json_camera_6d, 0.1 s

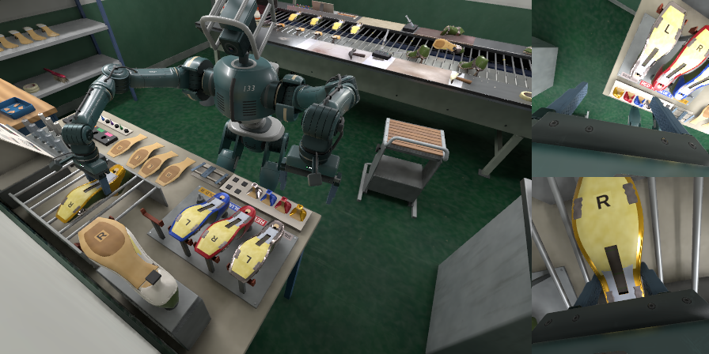R -576 34 892, -9 77 63, -86 -38 34, 63. L 102 37 649, -3 69 72, -94 -27 22, 110. Base. Camera 1620, 3 -69 -72
{"right": {"position": [-0.576, 0.034, 0.892], "rotation": [-0.503, 0.513, -0.696, -0.859, -0.382, 0.340], "gripper": 0.063}, "left": {"position": [0.102, 0.037, 0.649], "rotation": [-0.349, 0.673, -0.652, -0.937, -0.271, 0.223], "gripper": 0.110}, "base": [0.000, 0.000, 0.000]}

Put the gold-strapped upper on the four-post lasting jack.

{"right": {"position": [-0.576, 0.031, 0.888], "rotation": [-0.496, 0.510, -0.703, -0.864, -0.369, 0.342], "gripper": 0.052}, "left": {"position": [0.102, 0.037, 0.649], "rotation": [-0.350, 0.673, -0.652, -0.936, -0.271, 0.222], "gripper": 0.110}, "base": [0.000, 0.000, 0.000]}
